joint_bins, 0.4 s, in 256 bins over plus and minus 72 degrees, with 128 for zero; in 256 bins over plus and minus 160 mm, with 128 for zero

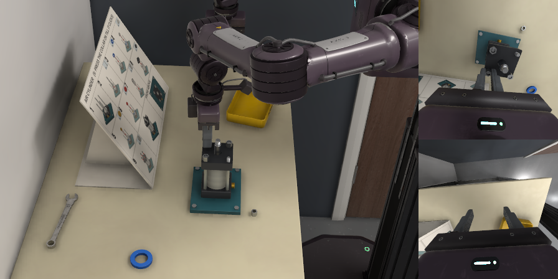R joints 98 62 -124 103 -63 -2 -140, 436 -327 946, 0 0 -100, -100 0 0, 69. L joints 93 34 -107 100 -74 -1 162, 465 132 995, 0 0 -100, -9 100 0, 12. Torso joints 850. Base. Camera 424 1305 1995, 2 -76 -65, -100 -4 2

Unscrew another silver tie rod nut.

128 128 128 128 128 128 128 161 129 127 126 128 129 129 119 63 129 128 128 128
